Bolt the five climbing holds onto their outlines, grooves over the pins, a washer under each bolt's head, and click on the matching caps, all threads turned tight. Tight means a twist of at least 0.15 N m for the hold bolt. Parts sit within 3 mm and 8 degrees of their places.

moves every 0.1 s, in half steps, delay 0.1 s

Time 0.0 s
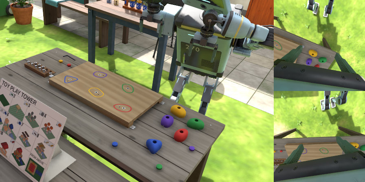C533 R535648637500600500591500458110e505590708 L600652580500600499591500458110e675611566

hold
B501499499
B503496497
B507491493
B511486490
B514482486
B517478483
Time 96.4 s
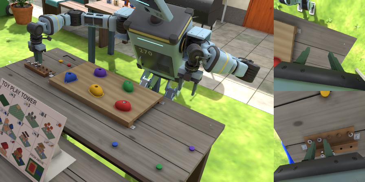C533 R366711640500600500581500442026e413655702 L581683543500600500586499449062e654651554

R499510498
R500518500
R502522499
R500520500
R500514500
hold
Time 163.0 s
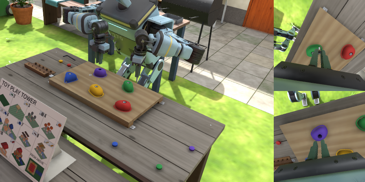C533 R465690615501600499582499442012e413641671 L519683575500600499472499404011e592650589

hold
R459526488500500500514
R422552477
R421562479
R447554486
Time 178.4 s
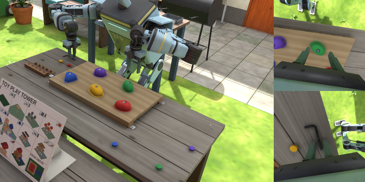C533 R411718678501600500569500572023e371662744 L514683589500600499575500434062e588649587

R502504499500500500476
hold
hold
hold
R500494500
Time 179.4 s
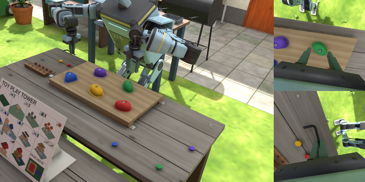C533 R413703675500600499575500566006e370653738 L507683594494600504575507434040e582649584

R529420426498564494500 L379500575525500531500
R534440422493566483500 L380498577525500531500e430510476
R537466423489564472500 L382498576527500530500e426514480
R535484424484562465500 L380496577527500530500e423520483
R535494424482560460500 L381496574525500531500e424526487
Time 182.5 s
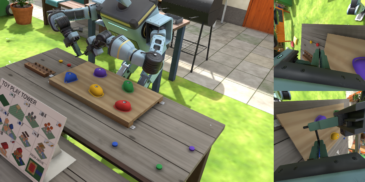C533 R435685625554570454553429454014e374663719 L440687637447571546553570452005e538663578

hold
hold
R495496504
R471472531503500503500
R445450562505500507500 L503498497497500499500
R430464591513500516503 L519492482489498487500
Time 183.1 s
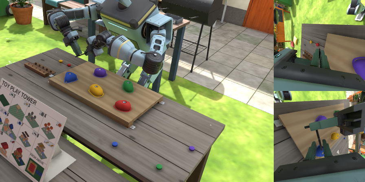C533 R430681629553572455554430453022e372660726 L440687637447571546553570452005e538663578

R429494609522500524500e484460579 L536488467478496472500
R430508617526500528500e488462584 L548492453470494462500e492434497
R429512622527500530500e493470586 L555500448469494458500e490432502
R429512622527500530500e499476586 L554502447469494458500
R429514622527500530500e505482580 L553506449469496458500
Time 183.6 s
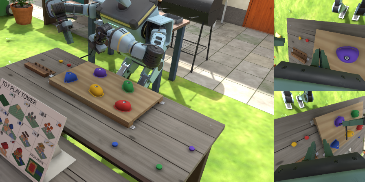C533 R412680659534589470567455442025e370651748 L451686627468591525571541443005e536649578

R431512619527500530500e509484578 L547502456471496464500
R431510615526500528500 L540500461475496469500
R439510603525498525500 L533502470482496475500
R447506589521498522500 L525500475486498480500
R457506572516500519500 L517500483490500487500
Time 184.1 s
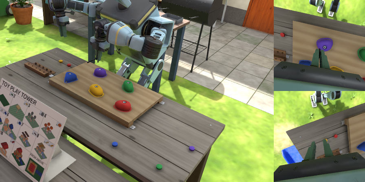C533 R396683686512599489575484435025e373649764 L462686617493600505580509440005e533642579

R468504555512500515500 L511500489493500492500
R478502537510500509500
R486502520507500506500
R493502509
hold
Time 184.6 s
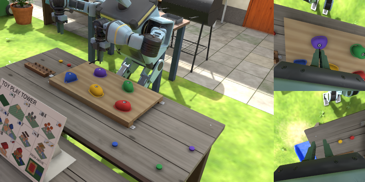C533 R388684699500600499576500435025e376649773 L464686614500600499580500440005e532640579

hold
hold
L500518500
L500534500
L500540500
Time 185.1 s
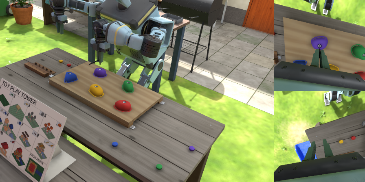C533 R388684700500600499576500435025e376649773 L464690614500600499580500440005e532642579

L500538500
L500530500
L500520500500506500500
L500510500500538500500
L500506500500574500500e500502500
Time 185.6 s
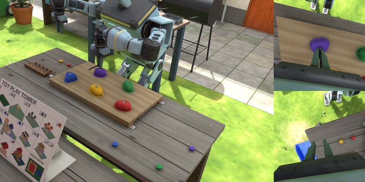C533 R388684700500600499576500435025e376649773 L464696614499600499573500432005e532646579

L501506502500592500500
L501506502500594500500
L499506503500594500500
L499508503499590498500e496506500
R500500500e500496500 L499508503500558500500e498500501
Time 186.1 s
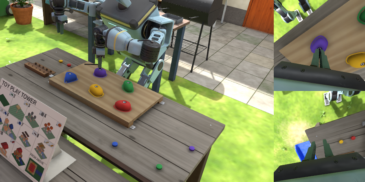C533 R388684700500600499576500435025e376650773 L464696615500600499498499400005e532647579

L500508500500522500500
hold
hold
L500504500500524500500
L500502500500548500500
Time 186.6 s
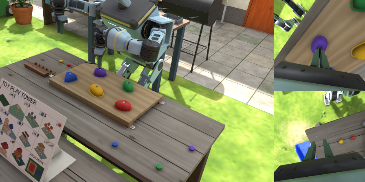C533 R388684700500600499576500435025e376649773 L464696615499600499483499402005e532647579

L500500500500562500500
L500500500500556500500
L500502500500502500500
L499502498500438500500e502494499
L499502498500404500500
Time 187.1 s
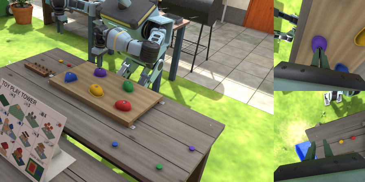C533 R388684700500600499576500435025e376649773 L464696615499600499471499404005e532647579

L499502498500410500500
L500500500500484500500
L501502502500562500500e502500499
L501502502500600500500
L501500502500594500500
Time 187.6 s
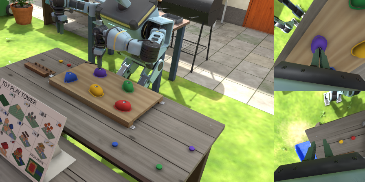C533 R388684700500600500576500435025e376650773 L464696615499600499466499406005e532647579

L500500500500522500500
L500500500500444500500e500494500
Re501494502 L499500498500408500500
L499500498500416500500
L500502500500482500500
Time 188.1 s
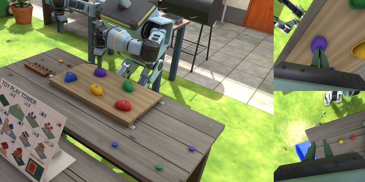C533 R388683700500600499576500435025e376649773 L464696614500600499499499400005e532646579

L500502500500544500500
L500500500500534500500
L500500500500496500500
L500500500500496500500
L500502500500516500500
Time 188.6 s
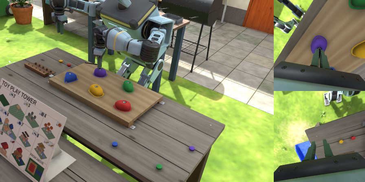C533 R388684700500600499576500435025e376649773 L464696615500600499484499401005e532647579

L500502500500518500500
L500500500
hold
hold
L500504500
L500506500
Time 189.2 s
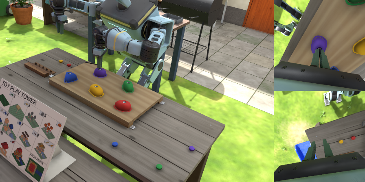C533 R388684700500600499576500435025e376649773 L464697615500600499476499403005e532648579

hold
L500504500500500500510
hold
hold
hold
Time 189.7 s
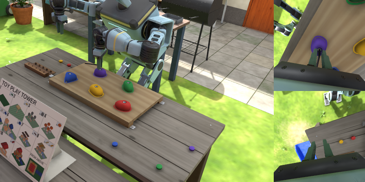C533 R388684700500600499576500435025e376649773 L464697615500600499476499403015e532648579

L506498500
L541494490
L568492476
L528496444e554494494
L462502425502500499485
L407504455
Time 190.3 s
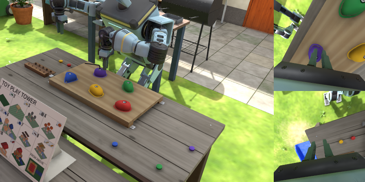C533 R388683700500600499576500435025e376648773 L471696606499600499476499403015e541648577

L388506509
L410500561
L452498592498498501500
L509500606498490501500e462488513
L557500602500482500500
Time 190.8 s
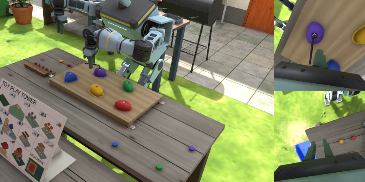C533 R388684700500600500576500435025e376648773 L451697613500600499477499403000e521648582

L597500563500476500500
L618498510500476500500
L607500450502476499500
L573502405502476499500
L511502384502476499500e571506494
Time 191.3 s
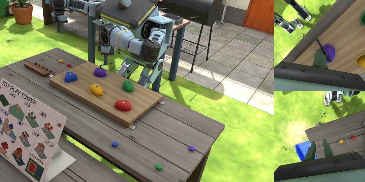C533 R388684700500600499576500435025e376649773 L476697620500600499499499400000e543648577

L453502392500476500500e506498500
L405500432500476500500e438496505
L382500484500476500500e394494514
L392502547497476499500
L423500594498476501500
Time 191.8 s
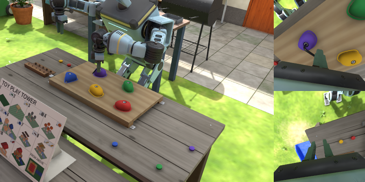C533 R388684700500600500576500435025e376649773 L461697602500600500519500402000e534648578

L483500616498476501500
L542500613500476500500e481490507
L592500571501476502500
L618500521501476502500
L608500458502476499500
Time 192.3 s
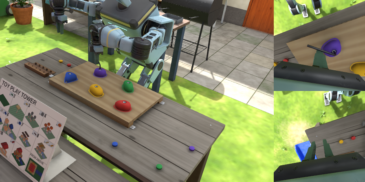C533 R388684700500600499576500435025e376649773 L461697627500600498540499408000e523646581

L579500411502476499500
L522502386502476499500
L465502387499478498500e514502499
L410500423499478498500e441496504
L382500473499476498500e399490511
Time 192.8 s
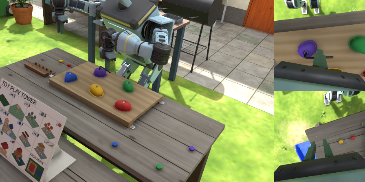C533 R388684700500600500576500435025e376650773 L471698603500600500561500421000e541648577

L388498537498476501500
L416500587498476501500
L474502615498476501500
L532500614498476501500
L586500578501478502500e529492493
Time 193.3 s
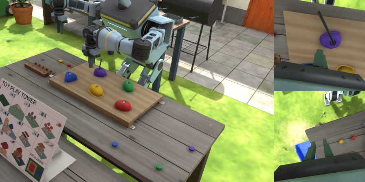C533 R388684700500600500576500435025e376649773 L452698617501600499576499434000e520647582

L615500530501476502500
L612500469502476499500
L587500419502476499500
L532500389502476499500
L475500385500476500500
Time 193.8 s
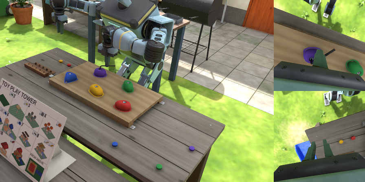C533 R388684700500600499576500435025e376648773 L477698616499600499589500455000e545648577

L419502418499478498500e454494503
L386502465499478498500
L386500527498476501500
L410500578498476501500
L464500613498476501500
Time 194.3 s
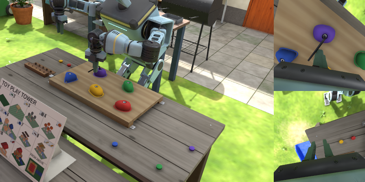C533 R388684700500600500576500435025e376649773 L457698604500600500596500473000e530647579

L520500619500476500500e468492510
L578498585501476502500e525490492
L612500540500476500500e571494479
L616500478500476500500e610500474
L593500425502478499500e628502480
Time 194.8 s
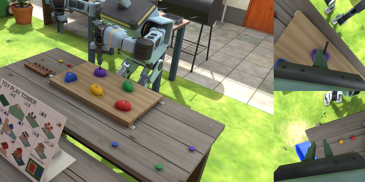C533 R388684700500600499576500435025e376649773 L469698627500600499600500497000e533646579

L540502392502478499500
L483502384500476500500
L427502411499476498500
L391500452499476498500
L384500517500476500500e384496517
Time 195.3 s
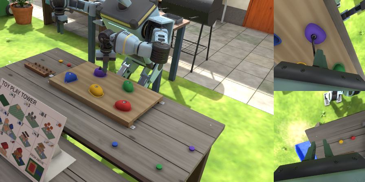C533 R388684700500600500576500435025e376649773 L467698602500600500598500519000e537648578

L404500572498476501500e387492525
L455500610498478501500e419490523
L510498619499478503500e462492513
L570498593501476502500e516492496
L609502550502476499500
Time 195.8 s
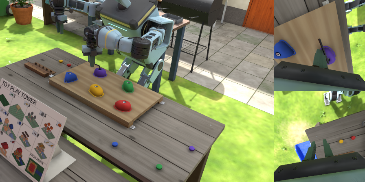C533 R388684700500600499576500435025e376649773 L453698621500600499593501538000e520646582

L616498485500476500500
L601502435500476500500
L560500412502476499500
L520502413501478497500
L491500433499486498500
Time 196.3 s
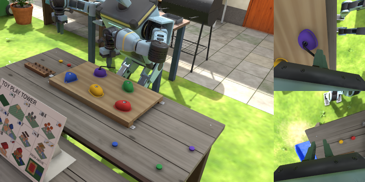C533 R388684700500600499576500435025e376649773 L478698614499600500581501559000e547647577

L483500455e506494500
L489500477
L496500491500500500500
L500502500
hold
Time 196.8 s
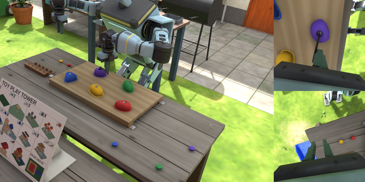C533 R388684700500600500576500435025e376648773 L476698606500600499578500562000e548647577

hold
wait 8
L498480516500500500524
L491462531
L469468536503502501500
L451486530506502504500
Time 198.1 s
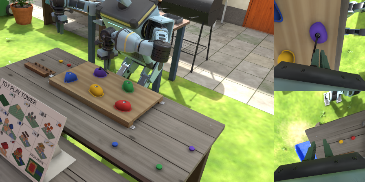C533 R388684700500600499576500435025e376648773 L474693610499600499578501562020e543644577

L450504521507500506500
L463516515506500504500
L480528508503500503500
L493532503
L500522500
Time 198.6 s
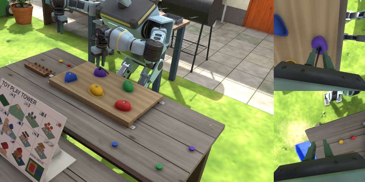C533 R388684700500600499576500435025e376648773 L465696614497600504579500562024e536646578

L500508500500500500476
hold
hold
hold
L500500500500508500500
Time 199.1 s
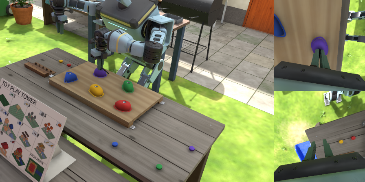C533 R388684700500600499576500435025e376648774 L465699614496600504579500562006e536648578

L500500500496542500500e494494500
L500500500492578497500
L500500500492596497500
L498500501493602498500e488498502
L497500499496602500500
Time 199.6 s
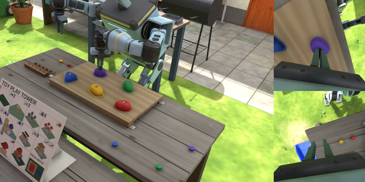C533 R388684700500600499576500435025e376649773 L464699614500600500600500509005e533648578

L497500499498596501500
L499500498500560500500
L499500498500522500500
hold
hold
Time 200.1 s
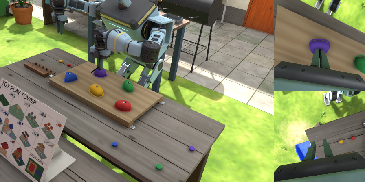C533 R388684700500600499576500435025e376649773 L464699614500600500589499455005e532648579

L497500499498528501500e500492500
L497500499499558503500
L498500501501570502500
L498500501500568500500
L498500501500544500500
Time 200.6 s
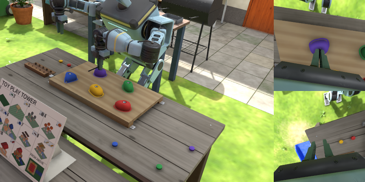C533 R388684700500600499576500435025e376649773 L464699614500600500566500425006e533649578

hold
hold
L498500501497502499500
hold
L498500501500498500500
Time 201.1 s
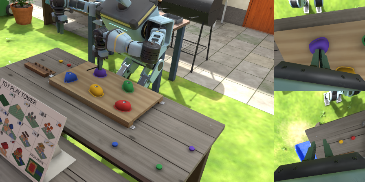C533 R388684700500600499576500435025e376649773 L464699614500600499556499417006e532649578

L498500501500484500500
L498496501500472500500
L498478501500478500500
L505456496500490500500
L536456475500492500500e545472495
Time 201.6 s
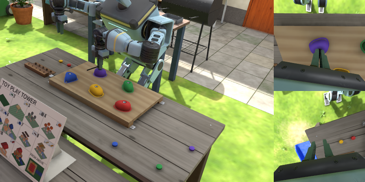C533 R388684700500600500576500435025e376649773 L464696614500600499567500426006e533647579

Re499502498 L571468451500490500500
L594486433500488500500
L603498428499486498500e625508501
L601496428499486498500e625504512
L597500434500488500500e618508521
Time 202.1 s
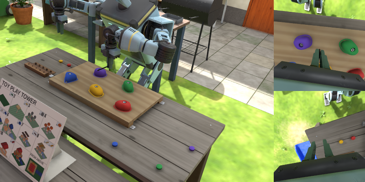C533 R388684700500600499576500435025e376649773 L485690599500600499574500433005e562646578

L584500441500488500500e597508524
L572502448499490498500e576508524
L557500459499492498500e557506521
L543500468
L529500480500496500500
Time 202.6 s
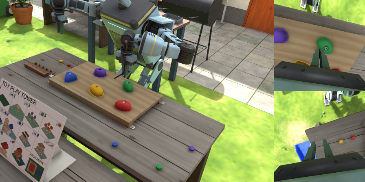C533 R388684700500600499576500435025e376649773 L505690585500600499580500440005e582648584

L516500487
L506500493
hold
L500500500
hold
L500502500
L500516500
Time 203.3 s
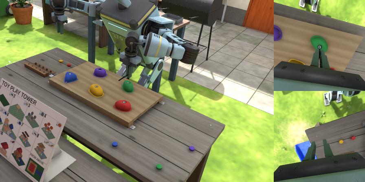C533 R388684700500600499576500435025e376649773 L508690583500600500581500441005e584648585

L502532499
L502532499
L501522502500506500500
L501510502498538501500
L500504500500574500500
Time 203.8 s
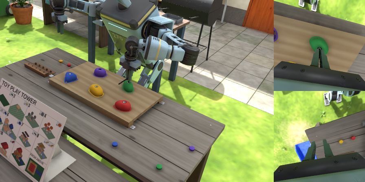C533 R388684700500600499576500435025e376649773 L508696583500600499578499437005e585650585

L498504501500592500500e500498500
L498506501500596500500
L498506501500596500500
L500506500500588500500
L500506500500556500500
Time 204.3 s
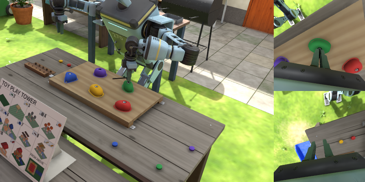C533 R388684700500600499576500435025e376649773 L508696583500600499507499400005e585651585

L500506500500522500500
hold
hold
L500502500500524500500
L500502500500548500500
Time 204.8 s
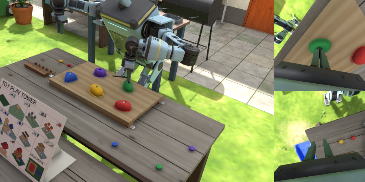C533 R388684700500600499576500435025e376649773 L508696583500600499488499401005e585651585

L500500500500562500500e500494500
L500500500500556500500
L500502500500500500500
L500502500500438500500
L500502500500406500500
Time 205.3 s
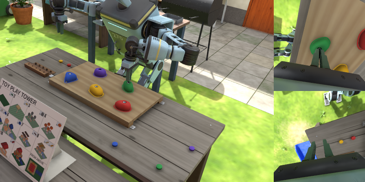C533 R388684700500600499576500435025e376649773 L508696583500600499457499410005e585650585

L500502500500410500500
L500500500500482500500
L500500500502562499500e497496499
L500500500500600500500
L500500500500594500500
